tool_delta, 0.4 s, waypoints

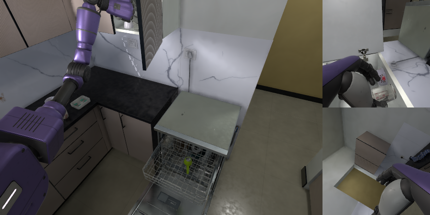R -26 507 35, 20 -17 96, 98 -2 -21, 168, tips 26 -19 216, 37 182 218, 7 183 219, -22 184 213, -49 181 180. L -213 388 1467, 31 53 79, -93 0 37, 75, tips 27 -31 218, 42 -133 220, 11 -132 219, -17 -71 115, -37 -69 104. Camera 1949, -2 65 76, 100 2 0

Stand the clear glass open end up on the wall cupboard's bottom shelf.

R500500500500500500500t500500500 L545507418501502500501t500501500i500500500m500500500r500500500l501500500
